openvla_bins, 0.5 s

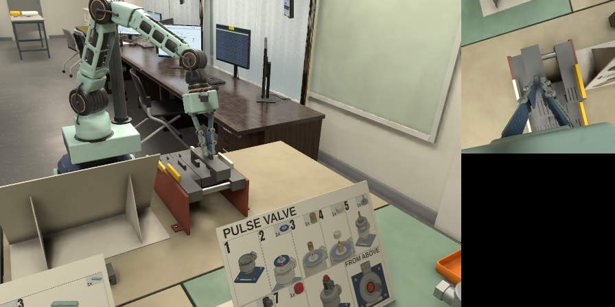R -72 -13 1186, 15 98 16, -86 21 -46, 12. Base. Camera 1557, 2 -91 -42

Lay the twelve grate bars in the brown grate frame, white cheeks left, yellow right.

130 141 133 126 131 130 0 128 128 128
